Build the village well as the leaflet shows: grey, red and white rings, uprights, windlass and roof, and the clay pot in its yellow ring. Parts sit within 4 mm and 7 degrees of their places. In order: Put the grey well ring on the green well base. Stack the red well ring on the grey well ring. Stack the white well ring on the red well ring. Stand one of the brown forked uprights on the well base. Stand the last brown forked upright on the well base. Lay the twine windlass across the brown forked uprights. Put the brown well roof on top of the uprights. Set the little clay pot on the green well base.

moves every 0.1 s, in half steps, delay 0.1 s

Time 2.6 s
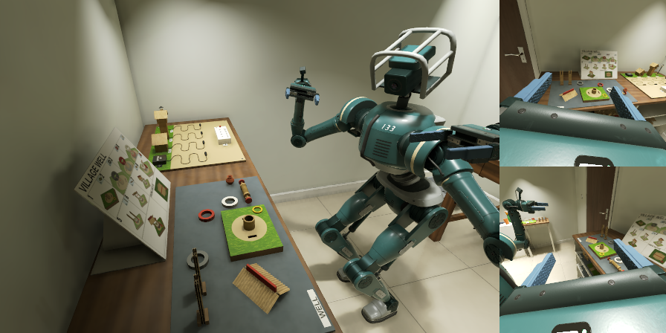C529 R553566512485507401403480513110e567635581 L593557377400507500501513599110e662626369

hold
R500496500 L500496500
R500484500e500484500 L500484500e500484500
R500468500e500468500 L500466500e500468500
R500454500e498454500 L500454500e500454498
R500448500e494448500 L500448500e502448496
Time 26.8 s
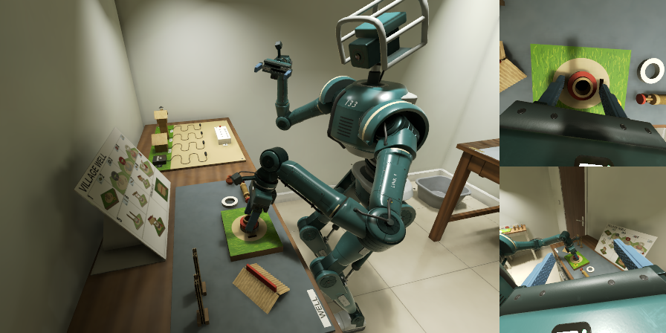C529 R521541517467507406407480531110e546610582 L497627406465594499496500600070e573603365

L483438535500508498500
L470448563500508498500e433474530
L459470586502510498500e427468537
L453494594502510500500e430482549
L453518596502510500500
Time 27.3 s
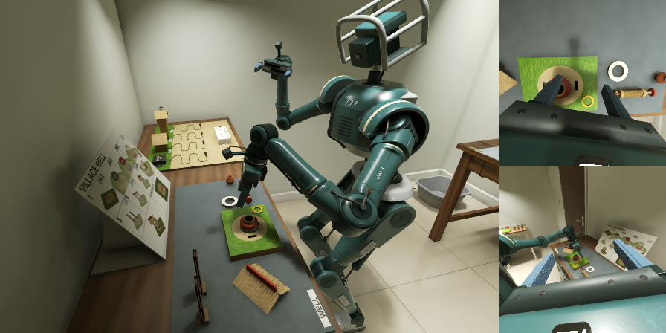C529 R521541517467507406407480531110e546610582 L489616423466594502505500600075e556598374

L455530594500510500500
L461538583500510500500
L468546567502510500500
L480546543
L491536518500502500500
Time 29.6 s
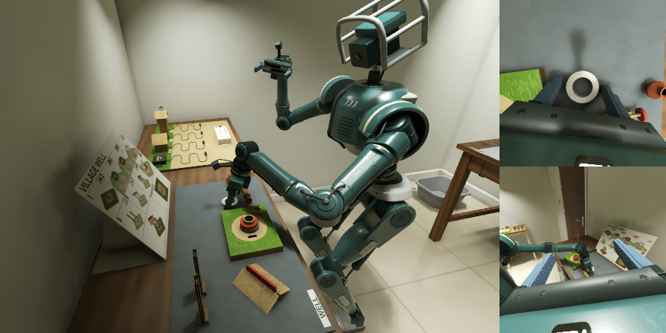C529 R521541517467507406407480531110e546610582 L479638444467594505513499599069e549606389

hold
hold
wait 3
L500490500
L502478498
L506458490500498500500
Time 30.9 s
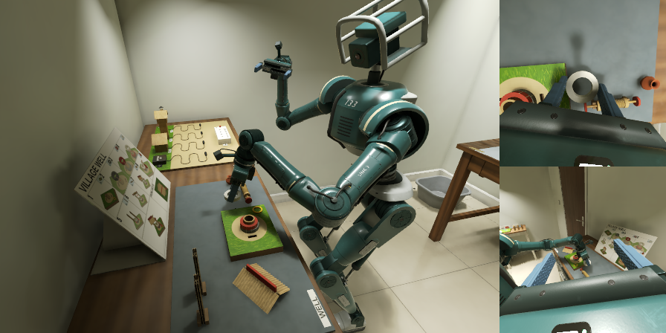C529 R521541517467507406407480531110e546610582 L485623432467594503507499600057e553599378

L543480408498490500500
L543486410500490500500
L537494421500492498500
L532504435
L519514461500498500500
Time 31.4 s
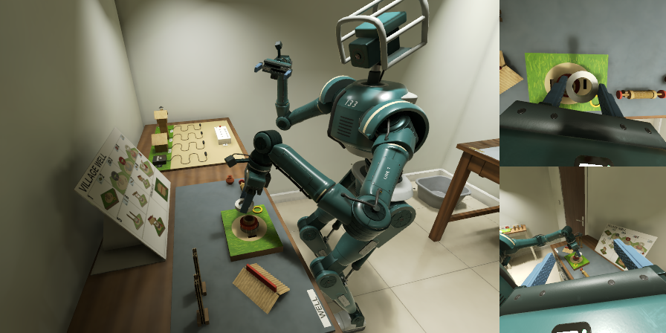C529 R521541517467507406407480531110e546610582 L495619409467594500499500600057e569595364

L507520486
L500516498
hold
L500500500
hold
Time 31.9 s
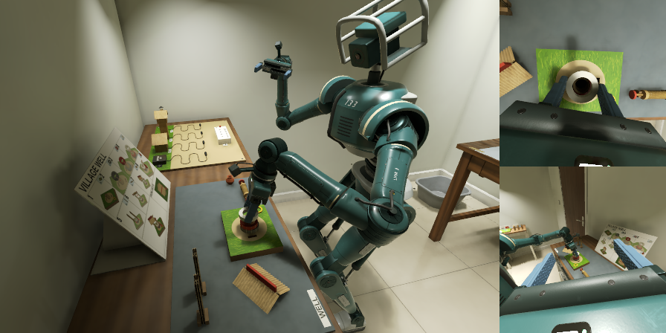C529 R521541517467507406407480531110e546610582 L497622406467594500498500600057e572596362

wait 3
L500506500500500498500
L500512500
L500518500
L500518500
L500516500
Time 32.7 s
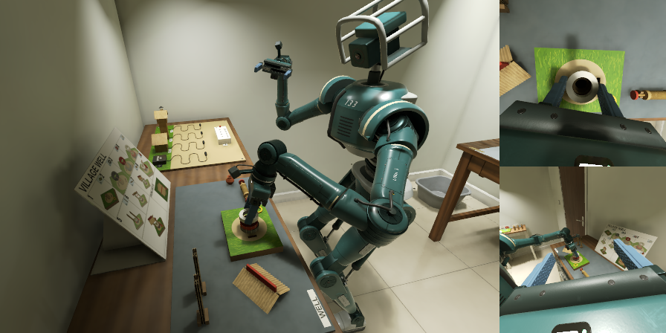C529 R521541517467507406407480531110e546610582 L497625406468595500498500600057e572596362

L500514500
hold
hold
hold
L500500500500500498513
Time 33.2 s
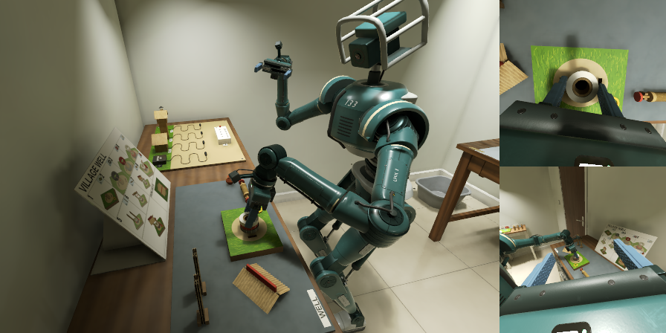C529 R521541517467507406407480531110e546610582 L497627406468595500498500600057e573597362

hold
hold
hold
L500494498
L498486496
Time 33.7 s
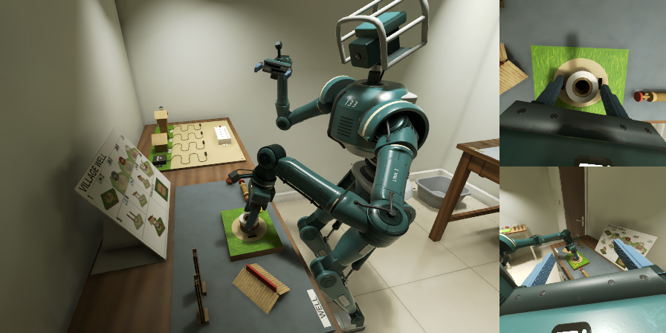C529 R521541517467507406407480531110e546610582 L497627406469595500498500600070e572597363

L491474484500498502473
L479462465500496502500
L466456443500494500500
L457456425500492500500
L453456418500490502500
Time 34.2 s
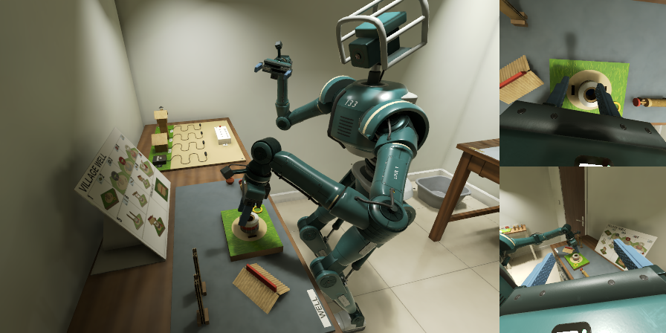C529 R521541517467507406407480531110e546610582 L490617395468595499494499600043e570593362

L451456414500488502500
L451458416498490502500
L451458414498490502500
L451460414498490502500
L449462414498490502500
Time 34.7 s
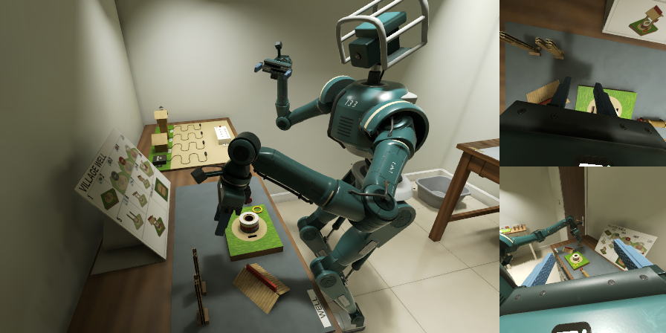C529 R521541517467507406407480531110e546610582 L476606372467594496484499599043e563586365

L451468418498490502500
L457478427498492502500
L468492445
L481506471
L492512488
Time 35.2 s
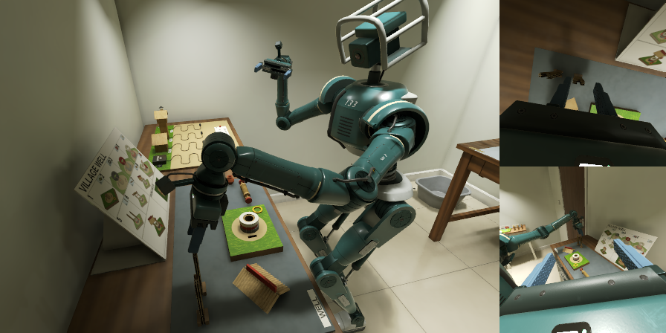C529 R521541517467507406407480531110e546610582 L466602356467594493479500598043e554578370

L498508496
hold
L500500500
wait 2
L500508500
L500520500500498500500
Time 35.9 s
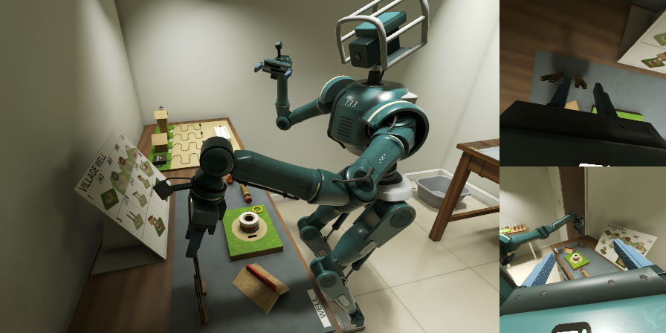C529 R521541517467507406407480531110e546610582 L466603355466594493479500598043e554579370

L500538500
L500552500
L500554498
L500546498
L500530500
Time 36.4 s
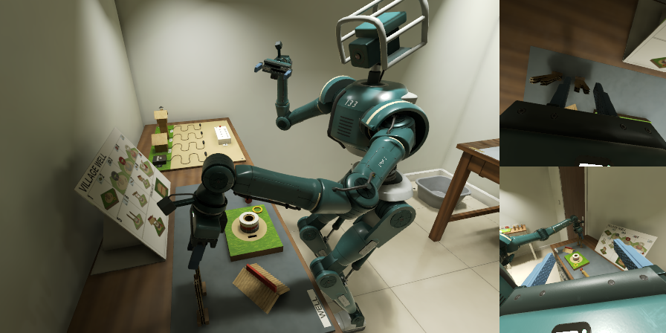C529 R521541517467507406407480531110e546610582 L466614355467594493478500598043e556584369

L500518502
hold
L500502500
hold
L500500500500500500479
hold
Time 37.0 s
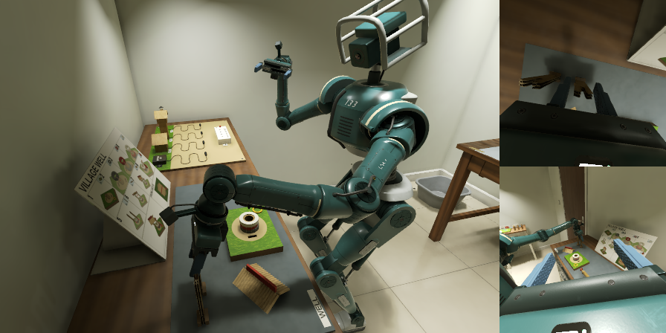C529 R521541517467507406407480531110e546610582 L466617355466594493478500598043e557585369

hold
hold
hold
hold
L500500500500500500495
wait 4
L500490500
L500480500
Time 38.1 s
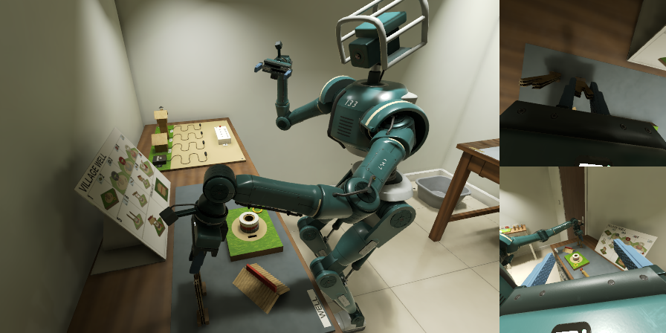C529 R521541517467507406407480531110e546610582 L466617355466594493478500598026e557585369

L500470502
L500466508500504500500
L501466526500514496500
L502468548500526494500
L502482560500532492500e486502512
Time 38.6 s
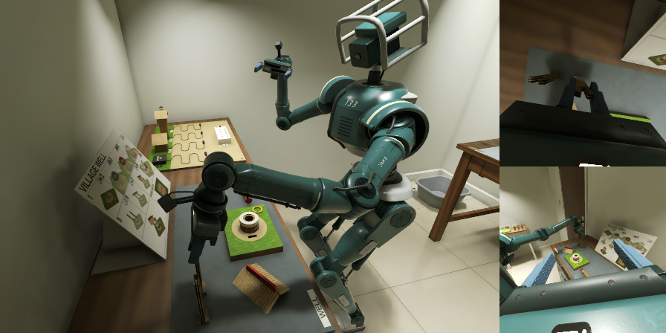C529 R521541517467507406407480531110e546610582 L466609359467594495485500599026e555582370

L502492564500534492500
L504500566500536492500
L506500564498536492500
L510500564498536492500
L510498564498536492500
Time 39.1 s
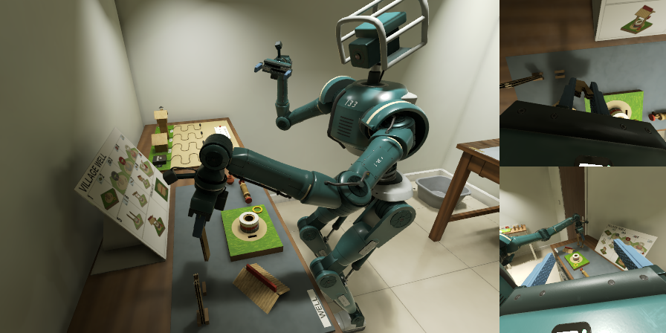C529 R521541517467507406407480531110e546610582 L468607376474596502518502598026e552583372

L512498564496536492500
L512496564496536492500
L514496562496536492500
L516496561496536494500
L516494561494536494500e494492506
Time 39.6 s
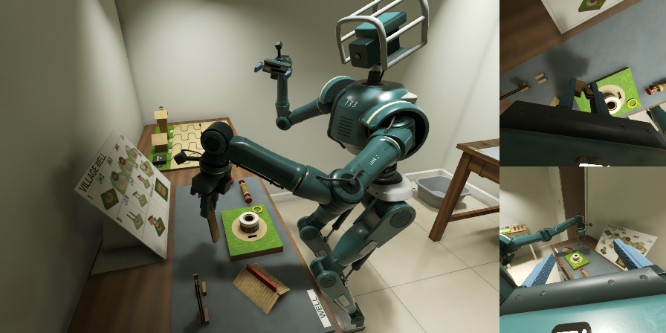C529 R521541517467507406407480531110e546610582 L472607393482598506549504587026e550583375

L516494561494536494500e494478502
L516494559494536494500e492478504
L516494559494536496500e492476504
L516494559494536496500e490474506
L518492559494534496500e490478508
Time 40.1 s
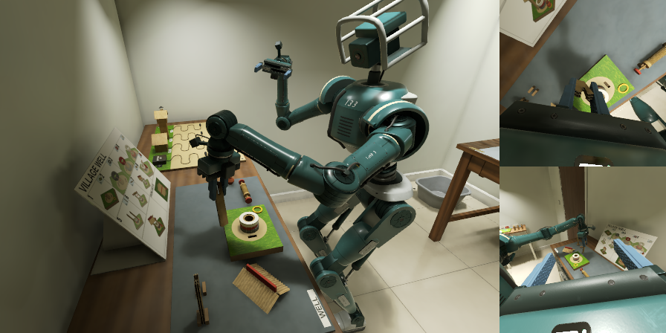C529 R521541517467507406407480531110e546610582 L477605409487599504576507565026e547577377

L520494559494536496500e488478510
L524494555492536498500e492474506
L534496549492536498500e500474498
L543498540494536498500e506484492
L553502526494534498500e515484481
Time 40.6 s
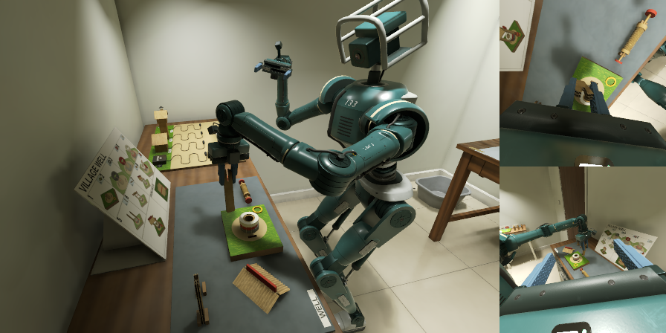C529 R521541517467507406407480531110e546610582 L484604423490600500593509536026e546572377

L558508512494530500500e525490473
L546520504496520500500e523498475
L528534499e517514483
L510532500500502498500
L502520500
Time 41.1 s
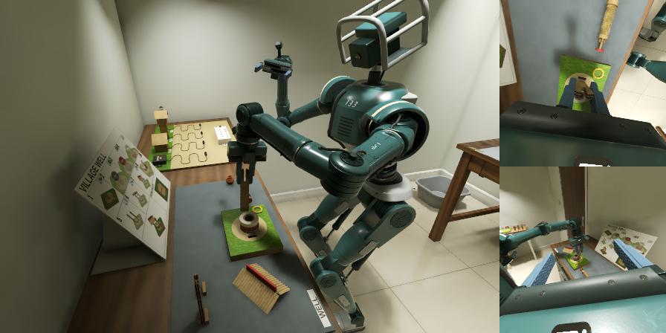C529 R520541517467507406407480531110e546610582 L496609425491600498598510518026e551572372

L500510500
hold
hold
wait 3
L500508500
L502514500498500502500
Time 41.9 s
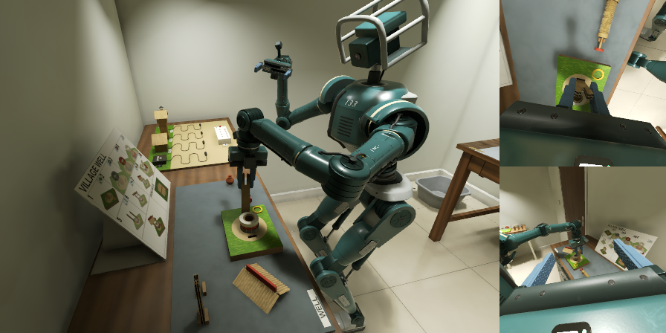C529 R521541517467507406407480531110e546610582 L496611425491600499598509518026e551573372

L502516498
L500512498
L500508500
L500504502
L502502504
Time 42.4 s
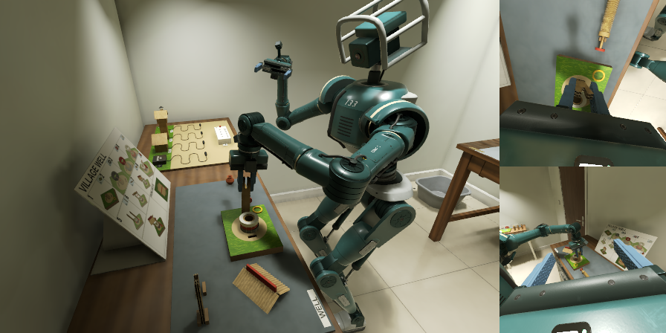C529 R521541517467507406407480531110e546610582 L496614425490599498598510518026e552574372

L504502506
L504500504502500500500
L504500502506500500500
L502498494516500499500
L502496488524498499500
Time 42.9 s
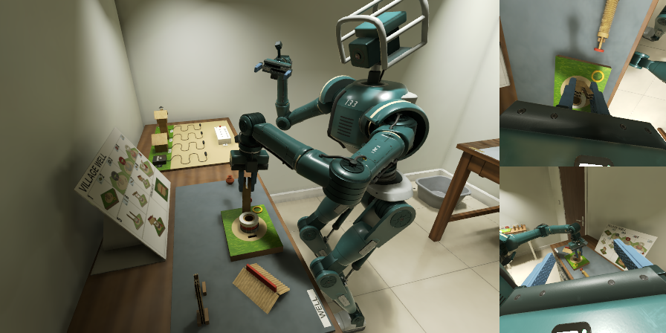C529 R520541517467507406407480531110e546610582 L496614426489599498598511518026e552574371

L501498482528498499500
L499500478528498497500
L499502476528498497500
L499504478524498497500
L497506480518500497500
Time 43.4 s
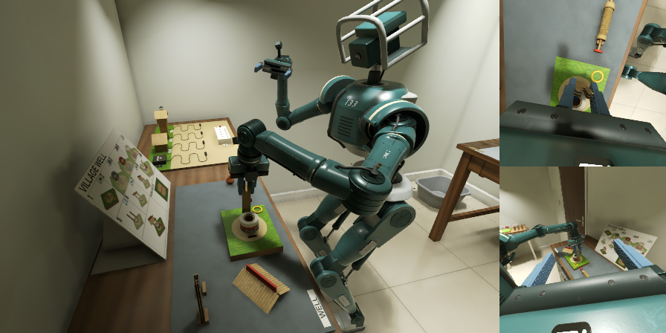C529 R521541517467507406407480531110e546610582 L496614420490596525598504521026e562577363

L497508484514500496500
L498508488
L498508494
L500504498498500500500
hold
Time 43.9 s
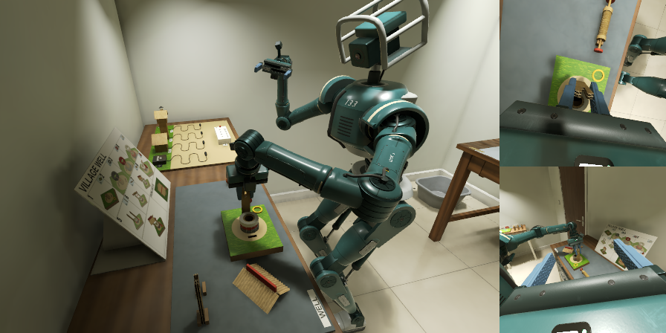C529 R521541517467507406407480531110e546610582 L495615418493594534598500522026e564579362

hold
hold
L500502498498500500512
hold
hold
hold
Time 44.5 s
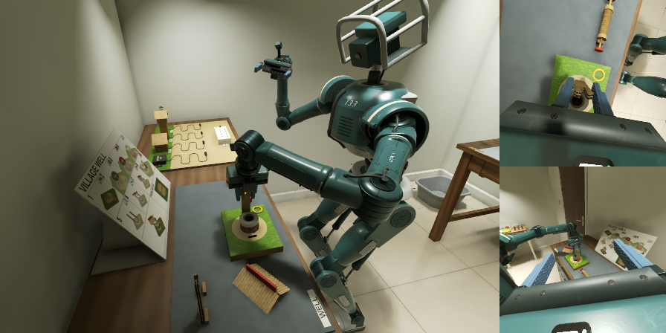C529 R521541517467507406407480531110e546610582 L496615418492594533598500522038e564579362

hold
L500490500
L500476500
L500452500
L500436496502498498506
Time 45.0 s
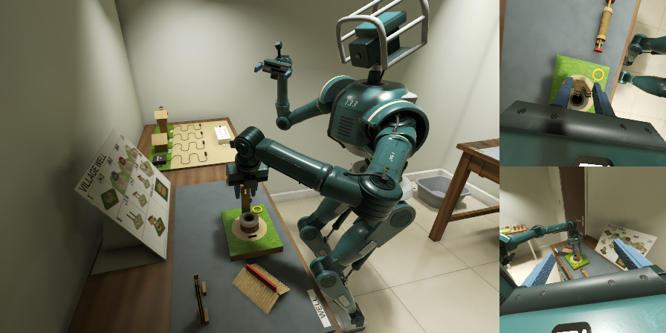C529 R521541517467507406407480531110e546610582 L496610418492594533598501521038e563577363

L497442472502488498500
L496460448500476500500
L496478434500468500500
L494490434500464500500
L492492432500464500500
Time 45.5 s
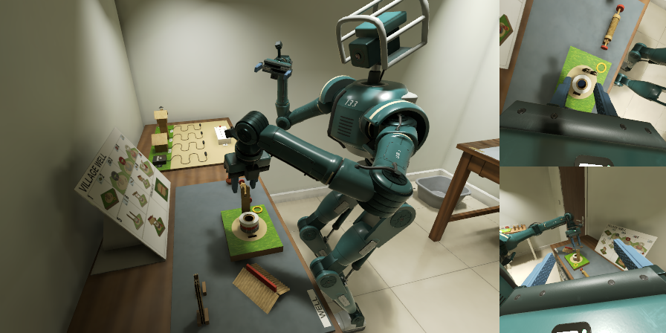C529 R521541517467507406407480531110e546610582 L494601405486594531591500542044e568573360

L492494432500464500500
L490494432500462500500
L488494434500462500500
L486494434498464500500
L486494434498464500500
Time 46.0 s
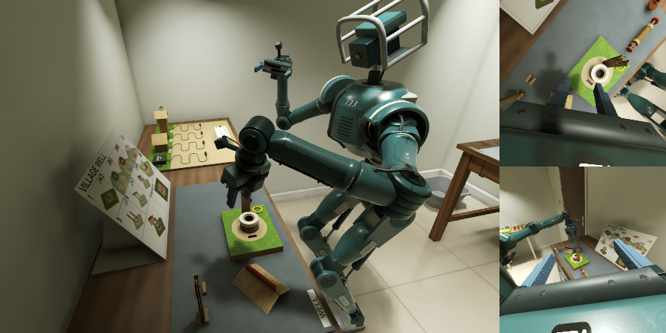C529 R521541517467507406407480531110e546610582 L491599387476594525571499570044e573572357

L486494432500462500500
L484494435500464500500
L482494435500464500500
L480494437500464500500
L478494435498462502500
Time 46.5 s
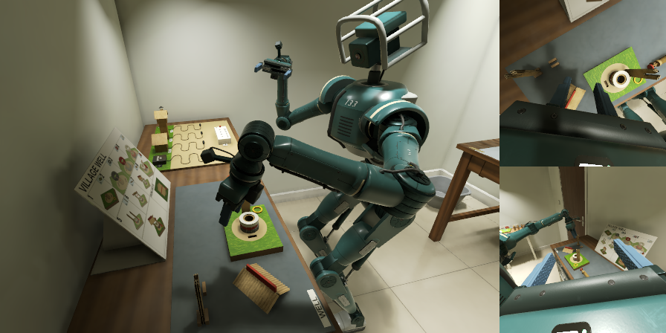C529 R521541517467507406407480531110e546610582 L486597371470594517546499589044e574571356

L476494437498462502500
L474494437500464500500e480488507
L472496437500464500500e476486513
L472494439500462500500
L472496441498462500500
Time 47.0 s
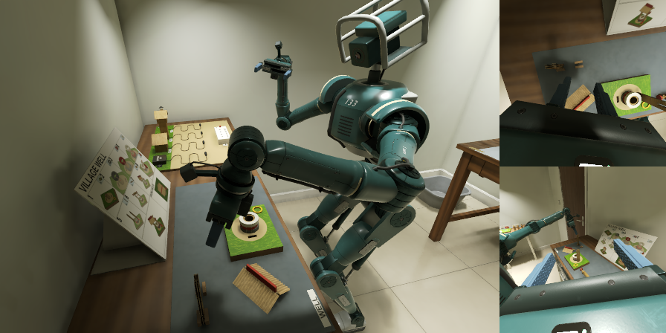C529 R521541517467507406407480531110e547610582 L478596353466594505510499599044e568569359

L470494441498464500500
L468500441500464500500
L472518449500468502500
L479536461498476500500
L489538476498486500500
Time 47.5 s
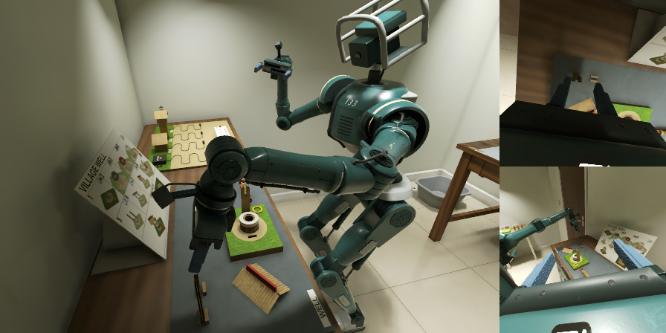C529 R521541517467507406407480531110e547610582 L471599339466594494481499598044e558566366

L496528492
L500514498
hold
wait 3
L498510502
L498520502500502500500
